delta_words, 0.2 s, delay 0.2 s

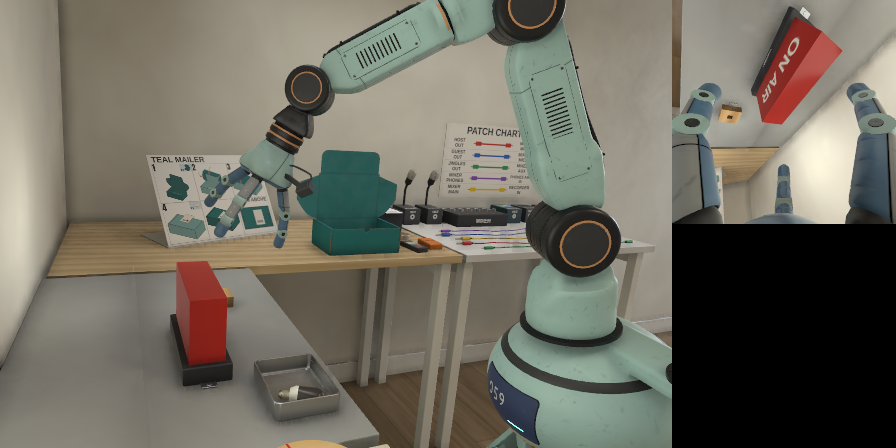R -154 182 819, -44 90 -3, -83 -41 -38, 142, tips 0 -82 146, 72 41 146, -71 41 147. Camera 412, 1 20 98, 100 -7 0

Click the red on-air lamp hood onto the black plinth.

done
